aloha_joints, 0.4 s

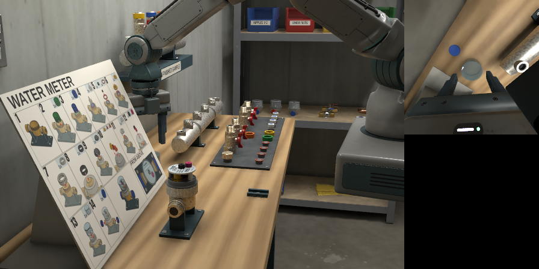R joints -41 52 -34 83 32 56 34, 622 203 65, 0 0 -100, -58 -81 0, 68. Torso joints 508. Camera 54 1193 401, 38 -89 -27, -92 -39 -1
[-0.709, 0.909, -0.592, 1.441, 0.563, 0.969, 0.594, 0.62, 0.508]

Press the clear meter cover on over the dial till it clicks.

[-0.706, 0.920, -0.585, 1.442, 0.569, 0.955, 0.591, 0.62, 0.508]
